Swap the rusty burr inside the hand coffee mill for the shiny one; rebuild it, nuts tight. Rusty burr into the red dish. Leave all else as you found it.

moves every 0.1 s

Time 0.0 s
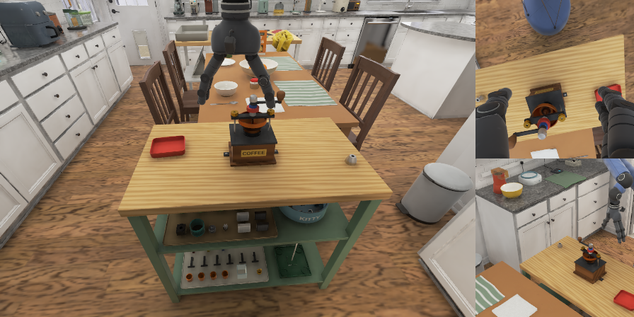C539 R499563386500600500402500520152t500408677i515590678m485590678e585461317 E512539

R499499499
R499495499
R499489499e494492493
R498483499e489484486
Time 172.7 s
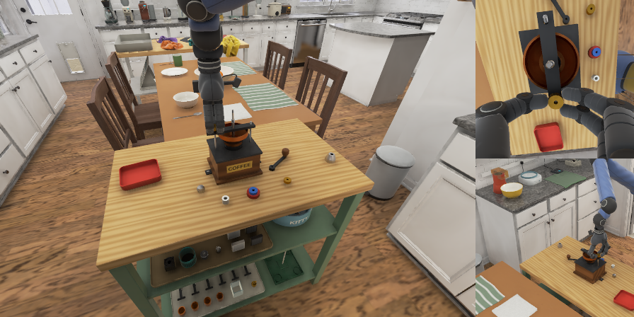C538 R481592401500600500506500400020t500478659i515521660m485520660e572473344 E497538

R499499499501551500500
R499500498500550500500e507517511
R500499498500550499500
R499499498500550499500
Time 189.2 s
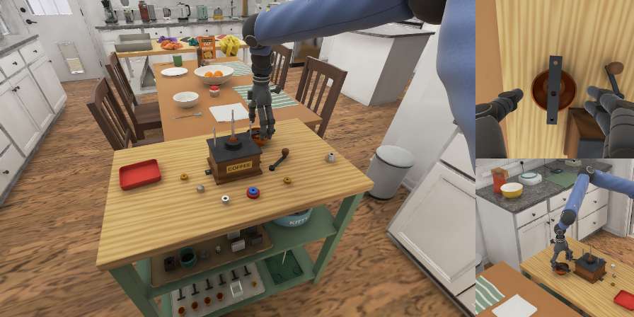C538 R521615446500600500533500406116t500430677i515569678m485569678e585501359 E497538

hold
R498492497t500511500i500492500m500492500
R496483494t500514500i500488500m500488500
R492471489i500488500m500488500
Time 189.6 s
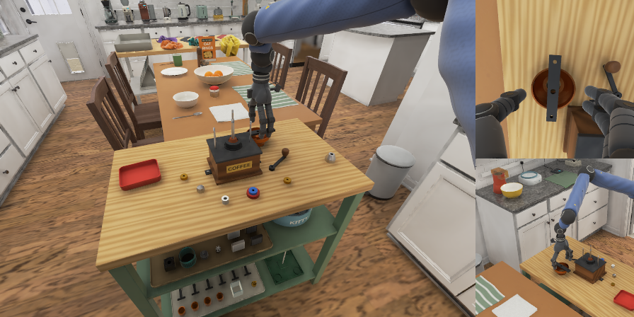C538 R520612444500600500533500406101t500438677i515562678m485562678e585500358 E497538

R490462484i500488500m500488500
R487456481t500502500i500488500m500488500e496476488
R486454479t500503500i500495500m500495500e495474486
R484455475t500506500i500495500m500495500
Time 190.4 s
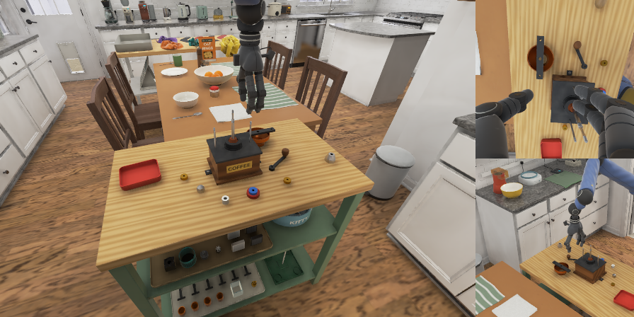C538 R508579425500600501533501406073t500449676i515545678m485545678e583476344 E497538

R477485463t500509500i500496500m500496500e500491492
R479500467t500502500i500502500m500502500e503499499
R481515471i500502500m500502500e504507505
R485532477t500498500e504516512
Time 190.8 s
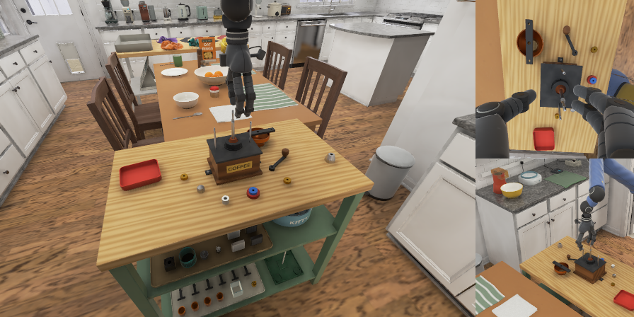C538 R499578411501600501533500406068t500454676i515544678m485544678e584473342 E497538

R489542483e505522516
R493545489e505525517
R496542493e504525516
R498533496e503520513
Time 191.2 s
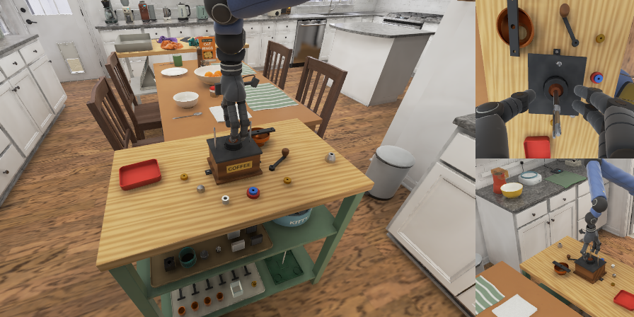C538 R496597406501600500533500406069t500453676i515545678m485545678e585482348 E497538

R499523498
R499513499
R500505499
R500501499
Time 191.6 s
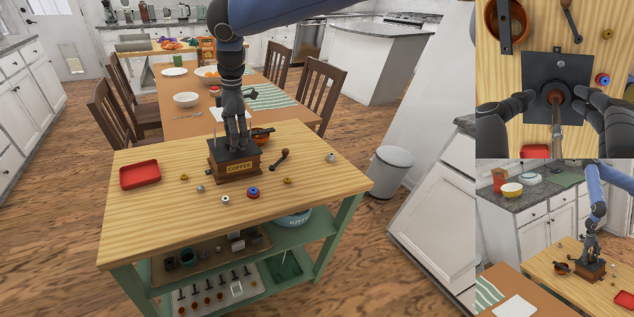C538 R496604406500600500533500406069t500453676i515545678m485545678e586486351 E497538

hold
R499499499
hold
Rt500504500i500496500m500496500
Rt500512500i500488500m500488500
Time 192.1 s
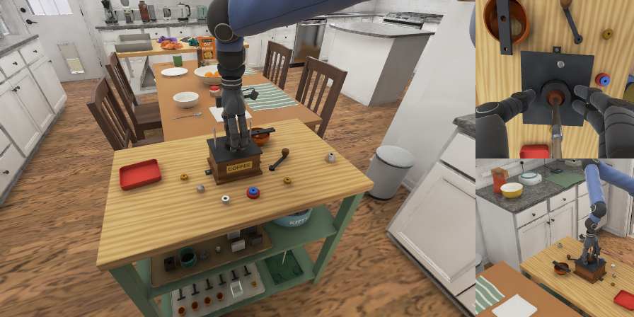C538 R496604406500600500533500406068t500454676i515545678m485545678e586486351 E497538

Rt500512500i500488500m500488500
Rt500511500i500489500m500489500
Rt500503500i500498500m500498500
Rt500507498i500495499m500495499
Rt500513496i500491497m500491497
Rt500513496i500490497m500490497
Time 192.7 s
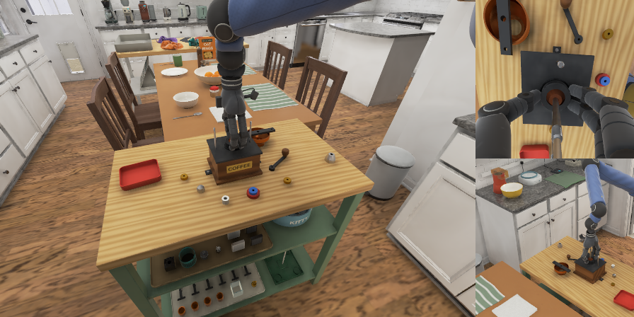C538 R496605406500600500533500406048t500464676i515535678m485535678e586486351 E497538

R499498499t500515496i500488497m500487497
R499491499
R499483499
R499473499
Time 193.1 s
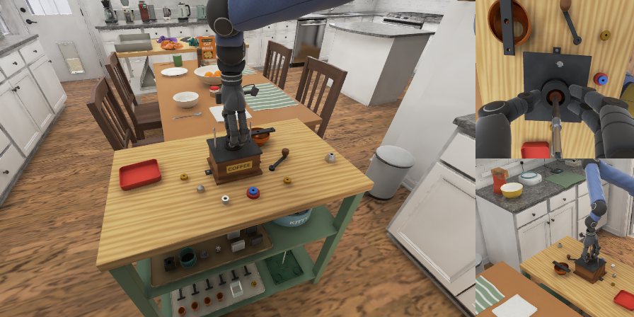C538 R496600406500600500533500406047t500465676i515534678m485535678e586485350 E497538

R499465499
R499462499e497483488
R499463499e496482488
R498464499e495484489
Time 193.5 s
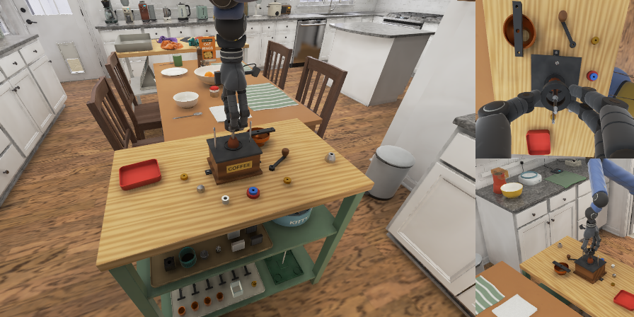C538 R496585406500600500533500406047t500465676i515534678m485535678e585477345 E497538

R498464500e495485489
R498464499e492481486
R498464499e487473480
R498472500500498500500e487477483
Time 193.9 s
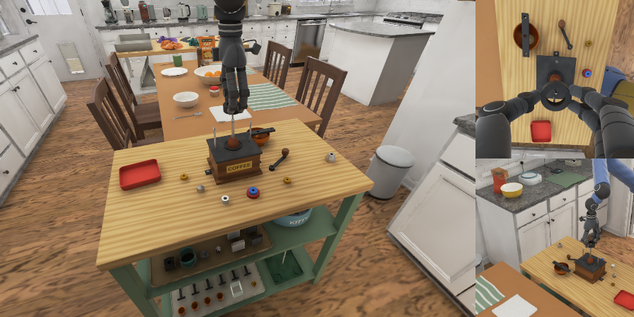C538 R495571406500600500533500406047t500465676i515534678m485535678e582468338 E497538

R497481501500496500500
R492489507500487500500
R486494513500477500500e478501505
R478503520500464500500
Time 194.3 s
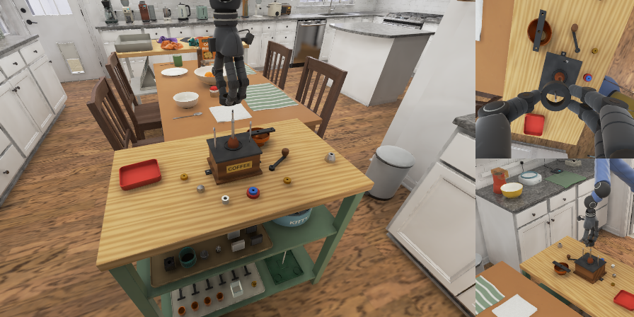C538 R491567410500600499556500417047t500465676i515534678m485535678e576464336 E497538

R473513525500455500500
R471523528501451500500
R472531527501451500500
R475539524501456501500e467522520
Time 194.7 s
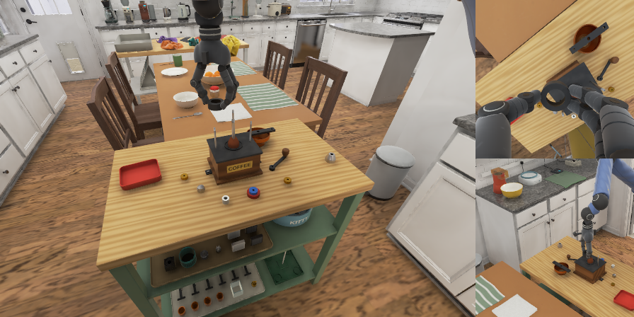C538 R480578422501600499597499474047t500465676i515534678m485534678e557467340 E497538

R478544520501462501500e479533527
R482549517501468501500e485537529
R485551514501474501500e490540529
R488551509501480500500e493539526
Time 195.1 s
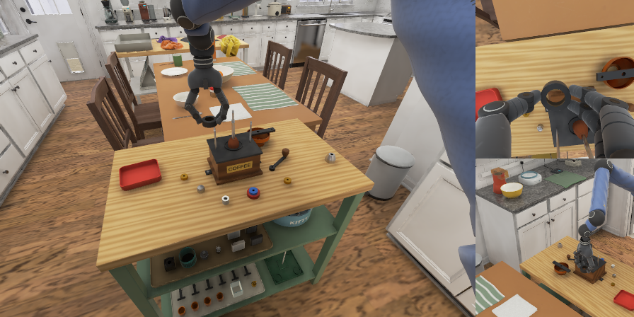C538 R473600430500600499598500519047t500465676i515534678m485534678e550481350 E497538

R491553506501485500500
R494552504501490501500e500541524
R496550502501494501500e503541523
R499541501501497500500
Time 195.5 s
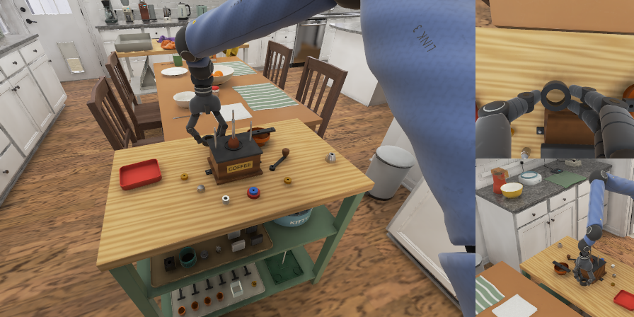C538 R471622432500600500595500532047t500465676i515534678m485534678e549496359 E497538

R498528499
R498515498
R499506499
R500501499
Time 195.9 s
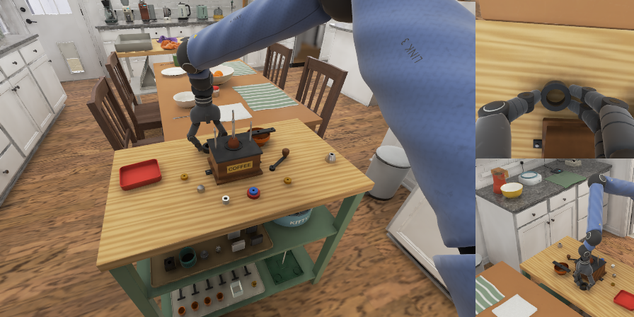C538 R470629432500600500595500532047t500465676i515534678m485534678e548501362 E497538

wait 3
R499499499t500511498i500492499m500491499
Rt500497503i500504502m500503502
Rt500470507i500526505m500525505
Rt500451502i500543504m500542504
